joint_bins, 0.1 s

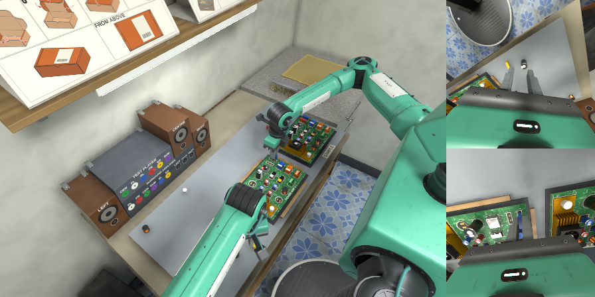R joints 87 48 -97 117 -96 83 70, 503 -196 67, 0 0 -100, 0 -100 0, 8. L joints 96 59 -89 142 -83 91 -138, 362 217 168, 0 0 -100, 66 75 0, 29. Torso joints 642. Base. Camera 199 467 867, 45 -52 -73, -78 -62 -4

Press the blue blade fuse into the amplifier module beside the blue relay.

127 128 128 128 127 127 128 0 128 128 128 128 128 128 128 66 128 128 128 128
